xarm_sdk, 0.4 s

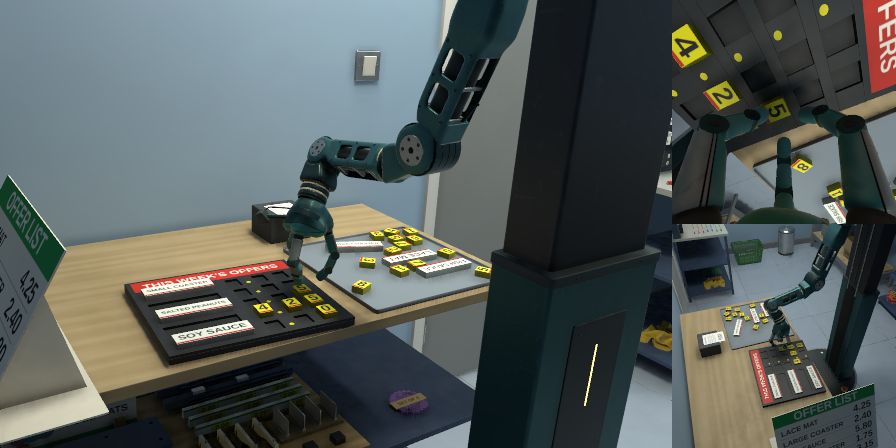R 414 126 840, 2 1 -100, 53 -85 1, 41, tips 0 -29 153, 25 14 152, -25 15 152. Base. Camera -674 781 1377, 79 -52 -32, -54 -84 5
arm.set_servo_cartesian([414.0, 125.8, 839.7, 179.7, -1.2, 32.2])
arm.set_gripper_position(237)
arm.move_thumb(0.0, -29.3, 152.6)
arm.move_index(24.6, 14.2, 152.1)
arm.move_middle(-25.1, 14.5, 152.5)
base.move(0.0, 0.0, 0.0)

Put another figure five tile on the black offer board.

arm.set_servo_cartesian([425.5, 40.2, 860.0, 169.2, -8.9, 47.6])
arm.set_gripper_position(238)
arm.move_thumb(0.0, -29.0, 152.5)
arm.move_index(24.3, 14.3, 152.2)
arm.move_middle(-24.8, 14.8, 152.5)
